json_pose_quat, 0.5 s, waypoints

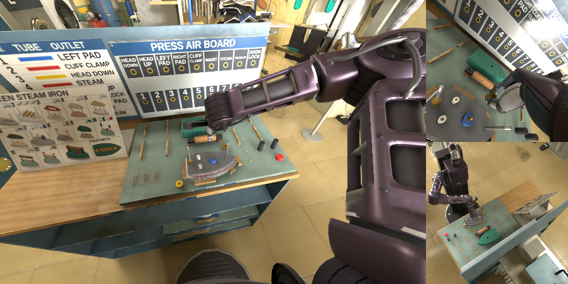R 489 -41 163, 0 0 -100, 100 -1 0, 3, tips 20 28 104, 13 48 105, 6 37 53, -8 35 48, -18 35 43. Base. Head -6 47. Camera 131 -10 519, 68 -7 -73, -10 -99 0
{"arm": {"position": [0.489, -0.041, 0.163], "rotation": [0.001, 0.710, 0.704, 0.002], "gripper": 0.003, "thumb": [0.020, 0.028, 0.104], "index": [0.013, 0.048, 0.105], "middle": [0.006, 0.037, 0.053], "ring": [-0.008, 0.035, 0.048], "little": [-0.018, 0.035, 0.043]}, "base": [0.000, 0.000, 0.000], "head": [-0.105, 0.821]}

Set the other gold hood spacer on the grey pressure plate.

{"arm": {"position": [0.459, -0.097, 0.195], "rotation": [0.000, 0.681, 0.732, 0.000], "gripper": 0.000, "thumb": [0.016, 0.044, 0.098], "index": [0.016, 0.032, 0.099], "ring": [-0.008, 0.036, 0.047], "little": [-0.018, 0.034, 0.044]}, "head": [-0.099, 0.821]}
